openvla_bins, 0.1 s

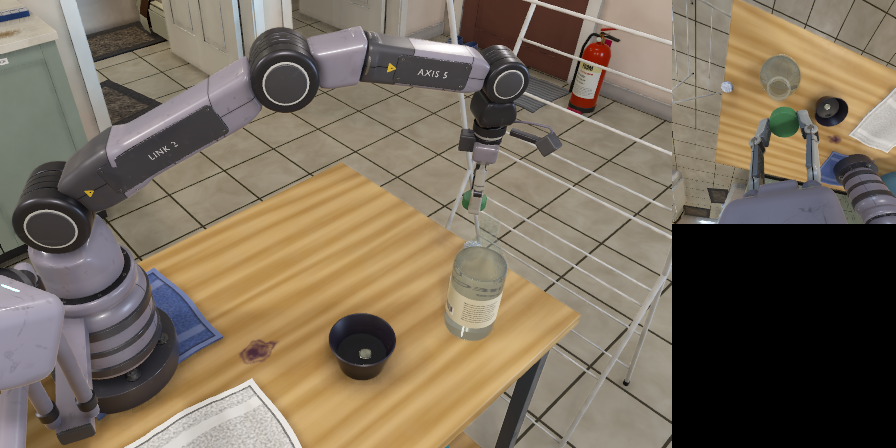R 214 -43 884, 0 76 65, -24 63 -74, 34. Camera 826, 0 -77 -64

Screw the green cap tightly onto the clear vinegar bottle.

134 129 128 130 129 126 1
